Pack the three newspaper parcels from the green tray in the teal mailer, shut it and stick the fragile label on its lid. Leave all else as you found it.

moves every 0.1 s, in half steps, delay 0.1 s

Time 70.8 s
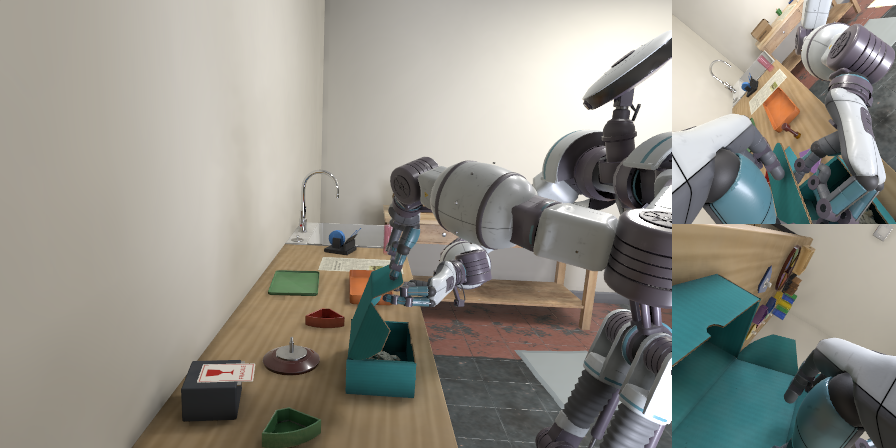C511 R542601533401509506494500400038t521519654i521599655m508555593e615611665 L539583527476597502494500400037t521482653i521403655m509445593e618544416

R577504537499500498500e547512539 L500512500499500506500
R558498543496500495500e538500544 L502516499501500507500
R539494554495502491500e530486553 L502522499500502510500
R521484573492502484500e526464569 L500522500502500512500
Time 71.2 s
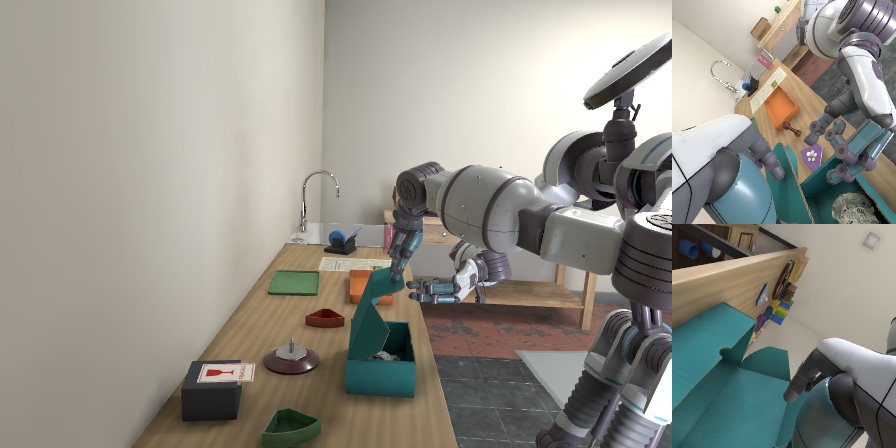C511 R557602541401512506494499400039t521518654i522599655m508555593e624613674 L540585527472596502494500400037t522481653i521403655m509445593e620545415

R512480591488502473500e527444589 L500526500500500513500i500501499
R503476601485504469500e526426598 L500528500500500513500t501499501
R495472598482504466500e523412597 L496526501501500514500
R490474589482504466500e521408589 L494528499501500514500
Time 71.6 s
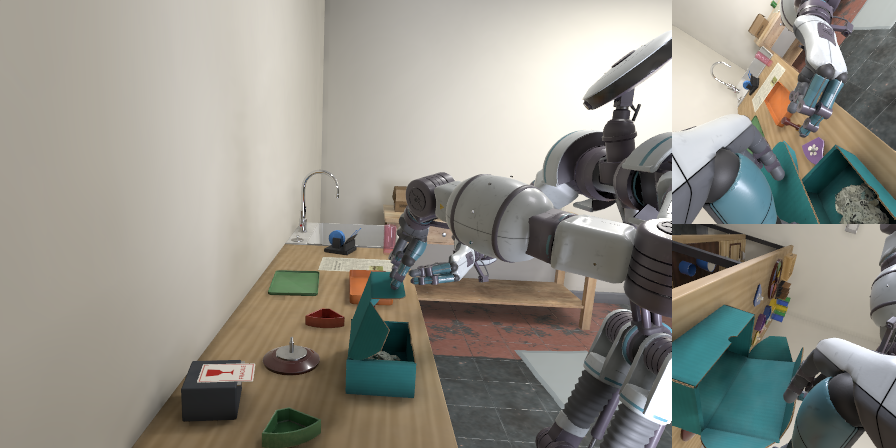C511 R559598561405531505491491401039t521518654i522599655m508555593e630602692 L540589527463593502494500400037t523482653i521404654m509445593e624546413

R487476578482504466500 L490528498501500514500t500499500i500499500
R483474558483504467500 L489526499503500516500
R479474541483502467500 L489526499503500516500
R472474526483502467500 L487524500503500516500t499499499
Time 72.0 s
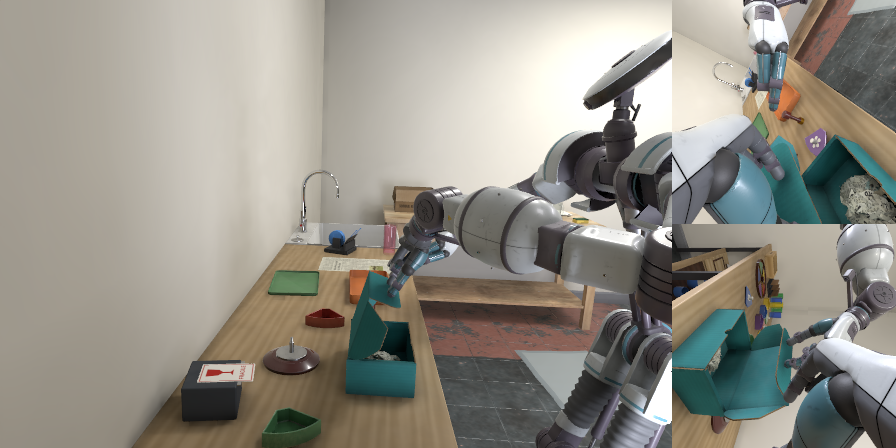C511 R557594575416554502486481403039t521518654i522599655m508555593e634583708 L538594527453588502494500400037t522481654i521403654m509445593e627549411

R463472518483504467500 L487522500501500514500
R455472511484504464500 L492516499502500509500
R448472506484502464500 L495504497501500502500
R443472503482502466500 L500490497500500490500t500501500
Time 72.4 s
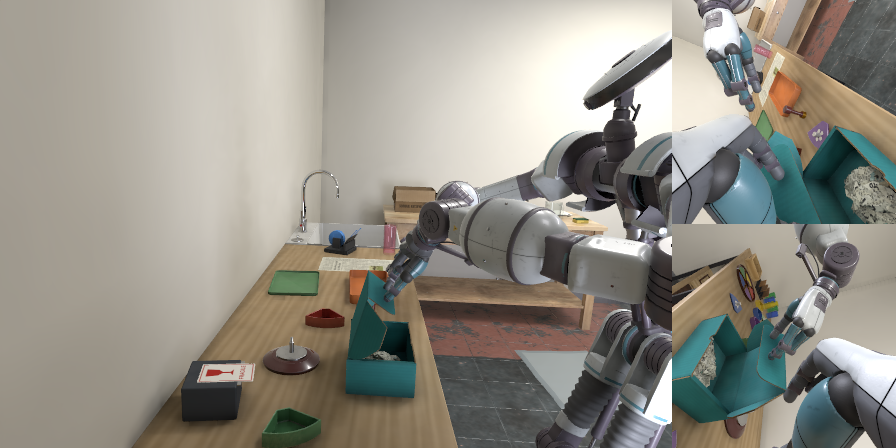C511 R550589578432573496478474406039t521518654i522599655m508555593e630572712 L537596527446584504494500400036t521480653i521403654m509445593e629552410

R442474499482502466500 L504476499498500481500t500501501e481478508
R441478494483502467500 L500468500498500476500e473474512
R444482492483502467500 L494464499498500473500t500501501
R450490489485502469500 L492464499498500473500t501501500
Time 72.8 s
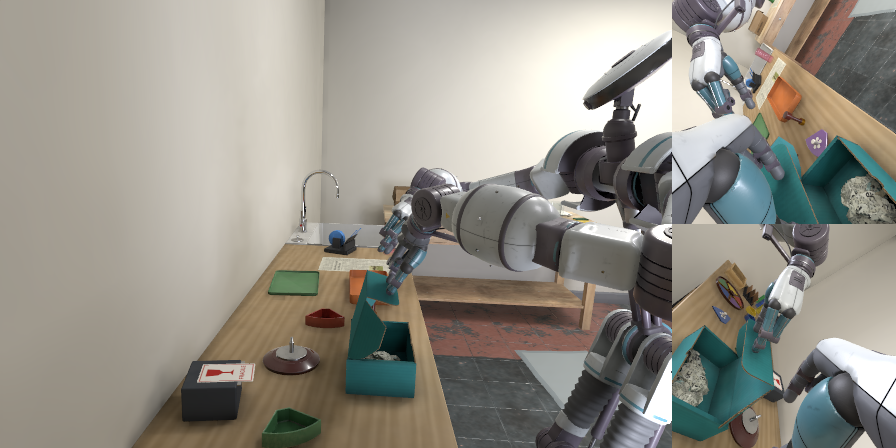C511 R537584577455588486468469410039t521518654i522599655m508555593e620566708 L538590527460592503494500400036t521481654i521403654m509445593e624547412

R456494487484502471500 L490458500498500476500t501503500i500499500
R459498482484504471500 L486458501498500481500
R463502476483504470500 L482460500499500486500
R467502473484502471500e465504467 L474474488504496483500t501502500
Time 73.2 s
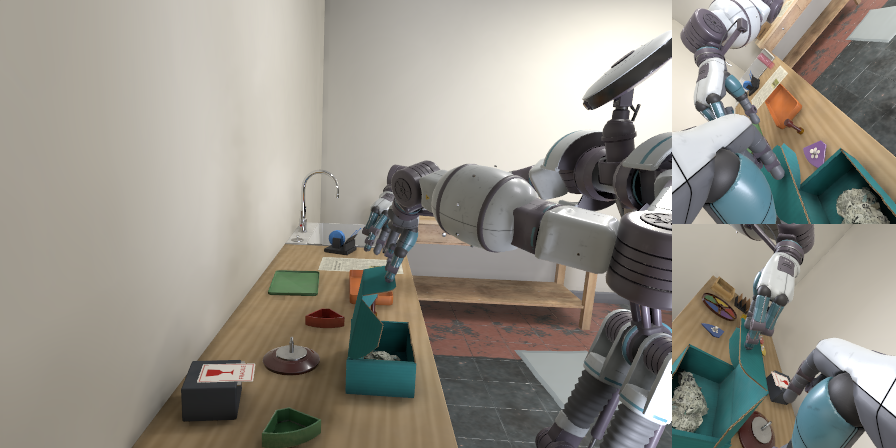C511 R530583574473593477460468414039t521518654i522599655m508555593e614566703 L536583527473596502494500400039t521483654i521402654m509445593e619544416

R469502471487502475500 L467488470510490481500t501500500
R474502472489502478500 L463496455516484479500t500499500
R481506474490502482500 L464498447519478479500e514508489
R485504479491502486500 L463500442519476479500e517508486
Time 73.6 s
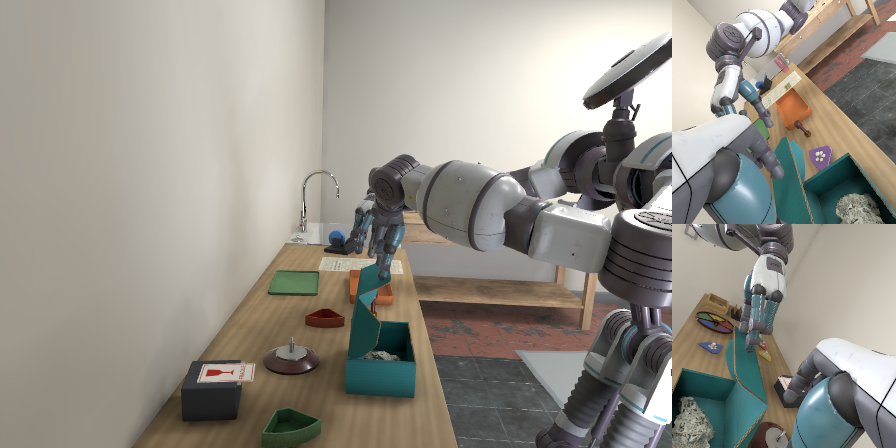C511 R525584567490595469453468418039t521518654i522599655m508555593e607567696 L530580520487599509503509400039t522483653i521402654m509445593e617544417

R488504482493502488500 L466498443519476479500e518510488
R489504483494500489500 L468500446520476481500e518512490
R490506482495500491500 L468500449520478481500e516512492
R493512482495502491500 L473508458516480482500
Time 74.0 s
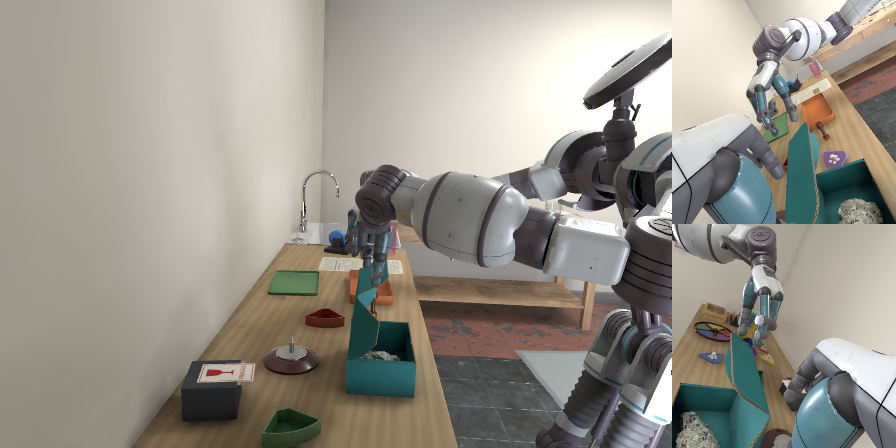C511 R522585563499593464449468420039t521518654i522599655m508555593e602570690 L523579508500597524525523406039t521483654i521402654m509445593e621547415

R496520483496502493500 L478516467513484484500
R497530484498500494500 L483532476511486488500
R499542486498500494500 L488552479510488490500
R500552487 L492568484510490490500
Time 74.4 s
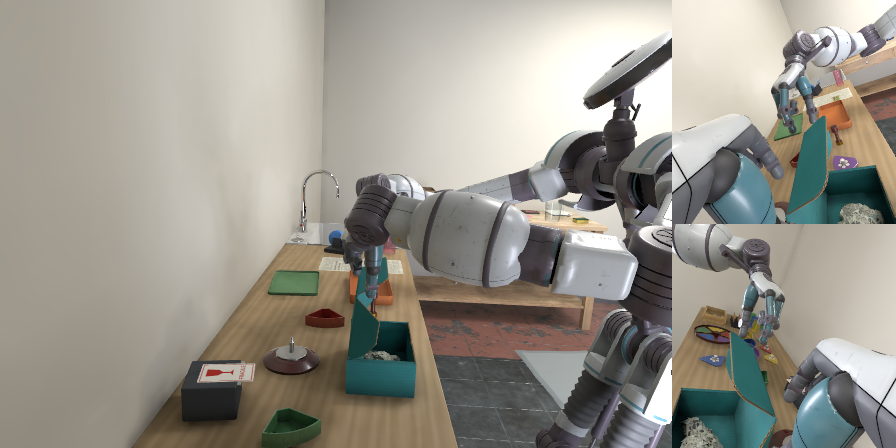C511 R522590559503592462447469421039t521518654i522599655m508555593e601572688 L519584503507594532536528411039t521483654i521402654m509445593e622550414

R500552487499500498500 L490568488509492492500e507528502
R501542492499500498500 L492556491506494495500
R501530494 L496538495502496496500
L500520500
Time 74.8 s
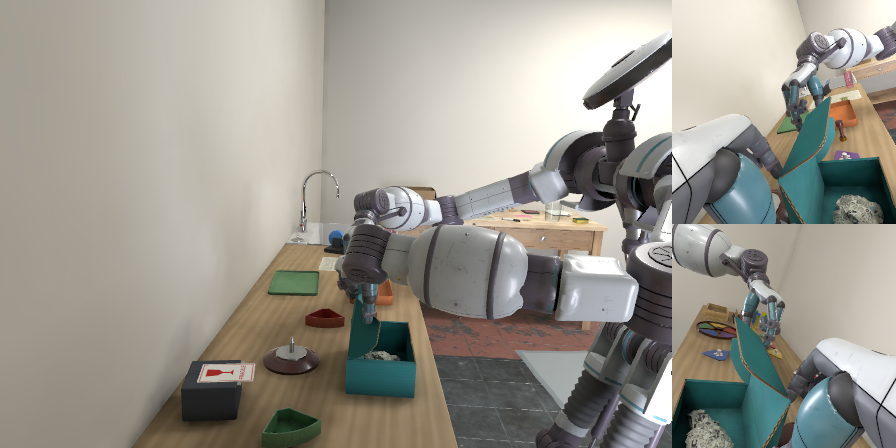C511 R522599557505592461447470421039t521518654i522599655m508555593e602577686 L518597500510592538542531415039t521483654i521402654m509445593e624556415

L500506500
Rt501499499
R500502500
R500502500
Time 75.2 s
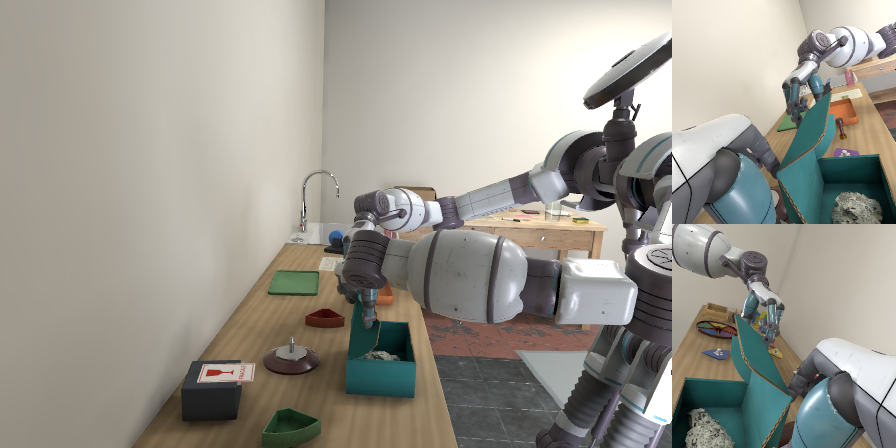C511 R522600557505592461447469421039t521517653i522599655m508555593e603578685 L518598500510592538543530415039t521483654i521402654m509445593e624557415

hold
R503500500t500500501
hold
hold
Rt500501500
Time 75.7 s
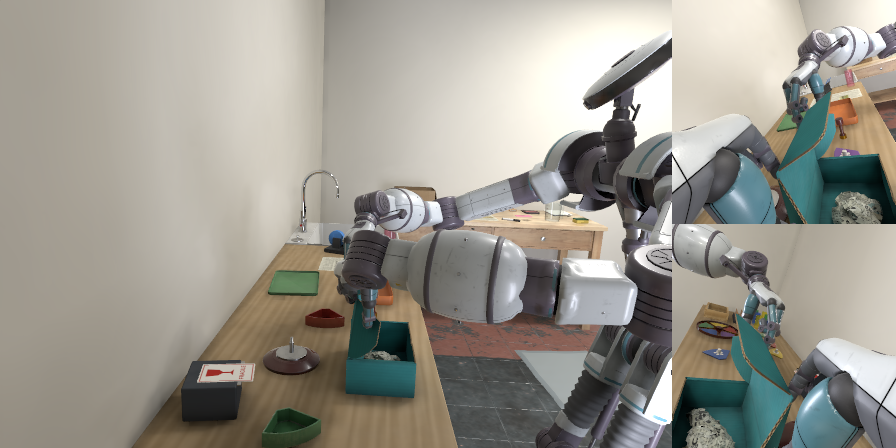C511 R522600557505592461447469421039t521517653i522599655m508555593e603578686 L518599500510592538543530415039t521483654i521402654m509445593e624557415

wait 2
R499500498 L500502503
R496500495 L497502505500498500500
R493502495 L495504509
R492502494 L495504512
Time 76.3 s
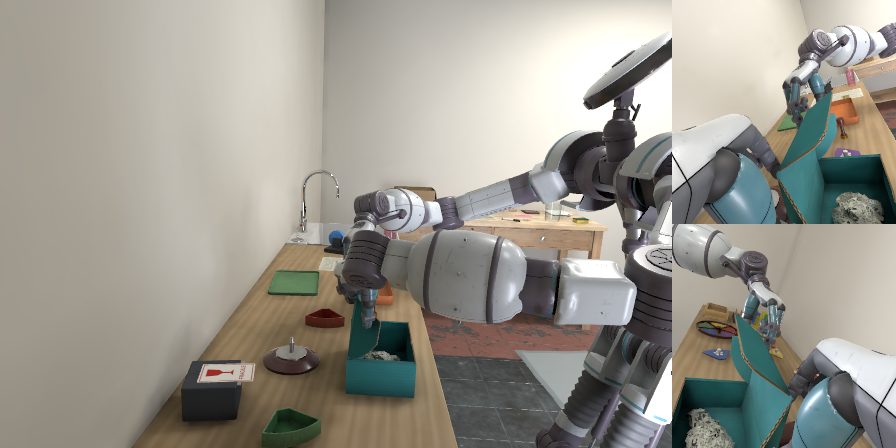C511 R522600556505592461447469421039t521517653i522599655m508555593e602578685 L517599501510592538544530415039t521483654i521402654m509445593e624557415

R495502494t500500499 L496504514
R499500493 L496504514
R504500486 L503502516
R509500480 L512502518
